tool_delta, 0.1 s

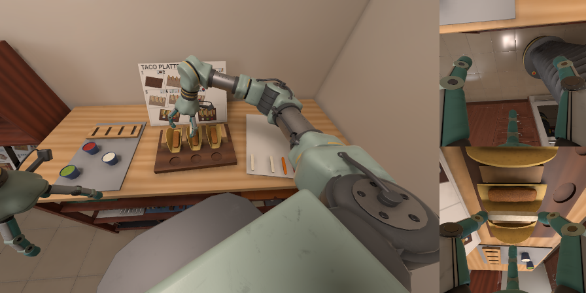R -150 442 478, -26 97 -4, -36 -13 -93, 89, tips 0 -55 147, 47 28 146, -41 24 147. L -398 386 109, 0 100 0, 88 0 48, 142, tips 0 82 147, 71 -41 147, -71 -41 147. Base. Head -29 50. Camera 554, 0 77 64, 100 0 0

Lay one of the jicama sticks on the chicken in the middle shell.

R504497517500499500485t500502500i497496500m500500500 L500501500 B500500500
